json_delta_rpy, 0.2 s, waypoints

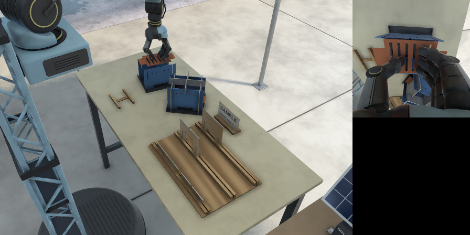R 655 291 1018, 0 1 -100, 97 -22 0, 28, tips 0 -26 176, 30 25 178, 0 25 178, -30 25 178. Camera -106 -1020 1940, 41 61 -67, 83 -56 0

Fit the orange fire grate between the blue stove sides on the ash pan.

{"arm": {"position": {"x": -4.4, "y": -5.3, "z": -6.1}, "rotation": {"roll": 0.0, "pitch": 0.0, "yaw": 0.1}, "grip": 0.09, "thumb": {"thumb_x": 0.0, "thumb_y": 26.3, "thumb_z": -10.9}, "index": {"index_x": 0.0, "index_y": -13.4, "index_z": -4.3}, "middle": {"middle_x": 0.0, "middle_y": -13.4, "middle_z": -4.3}, "ring": {"ring_x": 0.0, "ring_y": -13.5, "ring_z": -4.3}}}
